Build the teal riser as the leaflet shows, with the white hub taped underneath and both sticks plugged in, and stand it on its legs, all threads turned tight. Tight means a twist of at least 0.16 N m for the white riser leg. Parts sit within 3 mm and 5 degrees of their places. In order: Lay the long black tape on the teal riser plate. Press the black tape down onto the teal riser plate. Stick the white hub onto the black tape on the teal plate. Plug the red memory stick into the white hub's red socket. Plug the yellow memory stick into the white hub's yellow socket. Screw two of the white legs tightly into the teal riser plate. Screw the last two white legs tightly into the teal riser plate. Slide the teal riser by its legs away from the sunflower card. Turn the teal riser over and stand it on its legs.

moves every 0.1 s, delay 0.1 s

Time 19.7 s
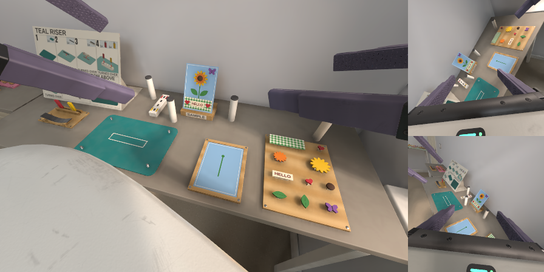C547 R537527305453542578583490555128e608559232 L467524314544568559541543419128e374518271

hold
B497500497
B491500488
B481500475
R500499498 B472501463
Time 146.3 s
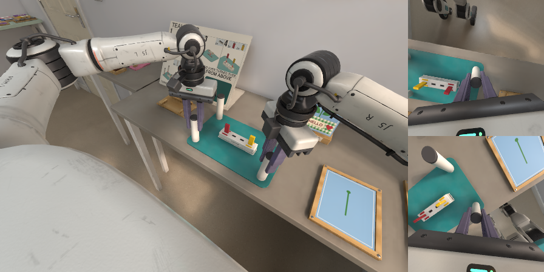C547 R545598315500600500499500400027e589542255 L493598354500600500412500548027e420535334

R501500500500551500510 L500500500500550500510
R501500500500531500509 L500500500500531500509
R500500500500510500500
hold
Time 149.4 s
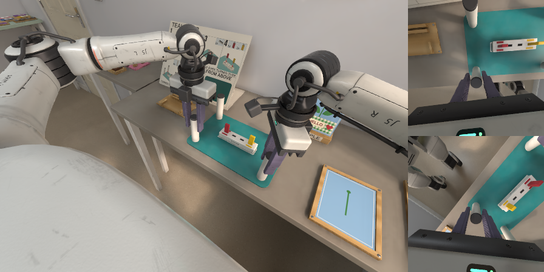C547 R545598315500600500487500599036e590537255 L492598354500600500594500466036e420535334

R500500500500446500500 L500500500500446500500
R500500500500446500500 L500500500500446500500e499498500
R501500500500446500500 L500500500500446500500
R501500500500449500500 L500500500500450500500
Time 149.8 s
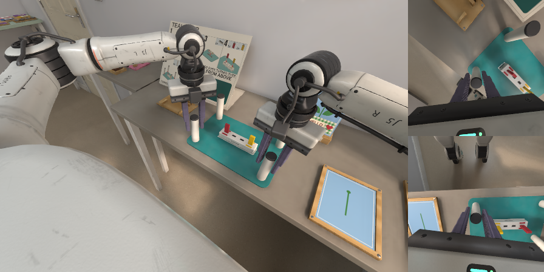C547 R545598315500600500424500565036e590536255 L492599354500600500593500537036e420535333

R500500500500468500500 L500500500500469500500
L500500500500489500500
hold
R500500500500500500488 L500500500500500500488
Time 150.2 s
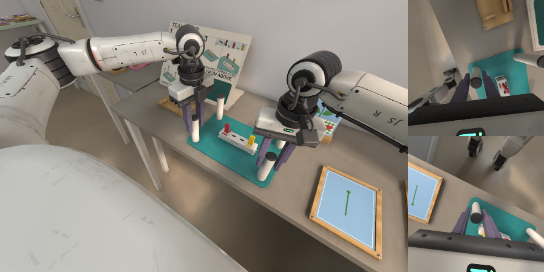C547 R545598315500600500405499532036e590536255 L492599354500600500572500569036e420535333

hold
hold
hold
R500500500500501500495
L500500500500501500495
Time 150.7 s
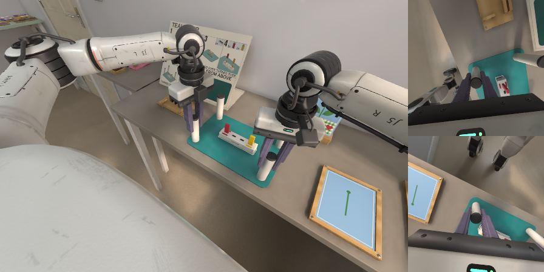C547 R545598315500600500405500532027e590536255 L492599354500600500572500569027e420535333

hold
L500500500500500500500
hold
hold
R500500500500523500500e498504502 L500500500500523500500
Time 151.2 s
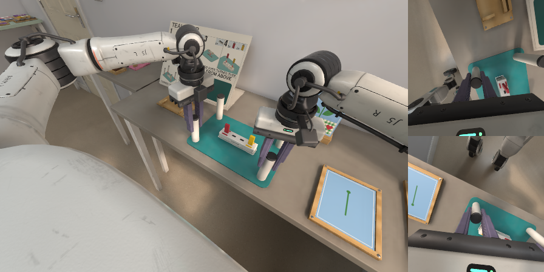C547 R545598315500600500405500532027e590536255 L492599354500600500573500569027e420535333

R500500500500546500500 L500500500500546500500
R500500500500553500500 L500500500500553500500e500496501
R500500500500554500500 L500500500500554500500
R500500500500554500500 L500500500500554500500
